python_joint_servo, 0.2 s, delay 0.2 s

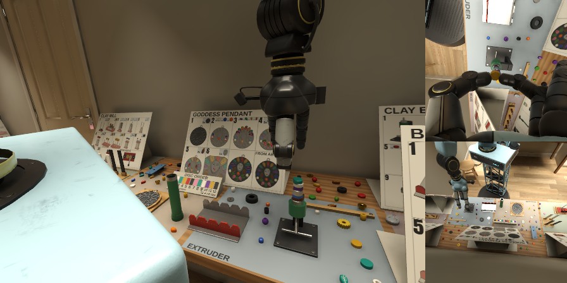R joints -22 21 -17 135 18 24 -39, 511 60 977, 3 3 -100, 88 48 3, 12, tips 0 -21 158, 30 115 165, 0 15 160, -30 110 167. Torso joints 564. Camera 153 -163 1141, 59 77 -26, 78 -62 -8
arm.servo_j([-0.379, 0.375, -0.292, 2.353, 0.319, 0.419, -0.686])
arm.gripper.move(0.012)
arm.move_thumb(0.000, -0.021, 0.158)
arm.move_index(0.030, 0.115, 0.165)
arm.move_middle(0.000, 0.015, 0.160)
arm.move_ring(-0.030, 0.110, 0.167)
torso.move(0.564)

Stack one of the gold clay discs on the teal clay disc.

arm.servo_j([-0.336, 0.421, -0.292, 2.325, 0.347, 0.391, -0.685])
arm.gripper.move(0.000)
arm.move_thumb(0.000, -0.019, 0.157)
arm.move_index(0.030, 0.118, 0.164)
arm.move_middle(0.000, 0.012, 0.159)
arm.move_ring(-0.030, 0.111, 0.167)
